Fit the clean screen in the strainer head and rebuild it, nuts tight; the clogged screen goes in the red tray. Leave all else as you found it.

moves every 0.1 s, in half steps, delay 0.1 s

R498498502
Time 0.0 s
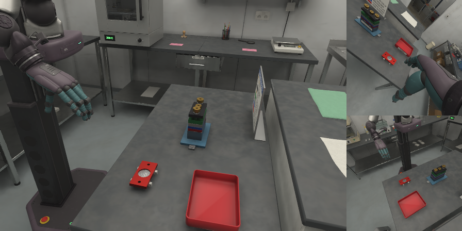C529 R431578396500600500599500487096t515488623i521606624m504606625r487607622l472604602e391466458

B502496500
B507486500
R500500500 B514472500
B520460500
B524451500
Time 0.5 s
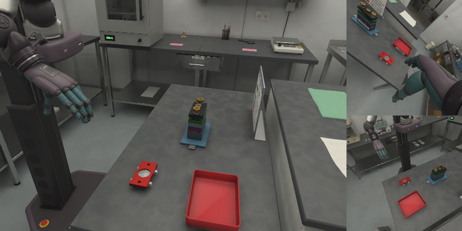C529 R434578386500600500599500487096t515488623i521606624m504606625r487607622l472604602e395466447

B526446500
B526446500
B524452500
B520461500
B514472500
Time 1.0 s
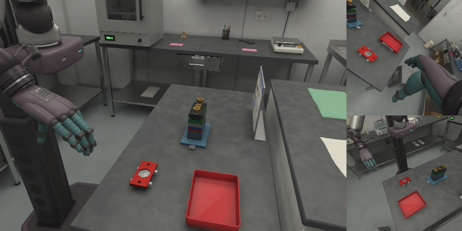C529 R444579356500600500599500487096t515488623i521606624m504606625r487607622l472604602e404465419

B507485500
hold
hold
hold
hold
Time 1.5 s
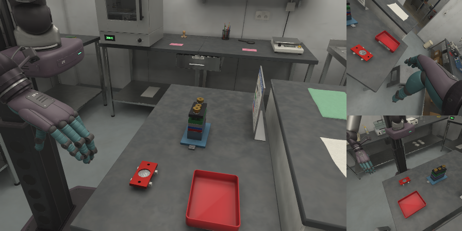C529 R445578354500600500599500487096t515488623i521606624m504606625r487607622l472604602e405465416

hold
hold
hold
hold
hold
hold
